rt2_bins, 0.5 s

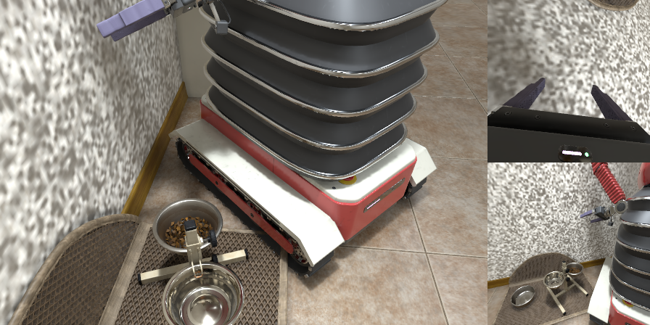R -118 -418 541, -30 -90 -32, 81 -42 42, 119. Camera 587 -665 819, -59 47 -65, 63 78 -1

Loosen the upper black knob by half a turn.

0 155 130 106 128 55 117 34
